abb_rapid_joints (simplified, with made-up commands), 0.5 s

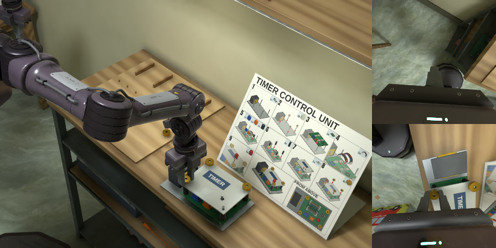R joints 80 109 -105 100 -65 -1 15, 247 -574 88, 0 0 -100, 91 -41 0, 23. L joints 98 38 -115 79 -71 9 132, 553 248 135, 0 0 -100, 0 -100 0, 0. Torso joints 763. Base. Camera -771 -1091 1307, 67 34 -66, 45 -89 0
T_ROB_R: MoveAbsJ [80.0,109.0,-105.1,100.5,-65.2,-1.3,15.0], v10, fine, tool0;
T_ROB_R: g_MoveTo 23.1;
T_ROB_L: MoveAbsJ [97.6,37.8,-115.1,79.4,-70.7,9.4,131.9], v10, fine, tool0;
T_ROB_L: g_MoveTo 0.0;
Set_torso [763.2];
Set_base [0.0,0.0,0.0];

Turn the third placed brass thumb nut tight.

T_ROB_R: MoveAbsJ [89.7,109.7,-111.9,99.8,-67.9,-4.0,76.5], v80, fine, tool0;
T_ROB_R: g_MoveTo 0.0;
T_ROB_L: MoveAbsJ [96.3,37.9,-113.8,78.9,-71.1,8.5,131.3], v20, fine, tool0;
T_ROB_L: g_MoveTo 0.1;
Set_torso [766.9];
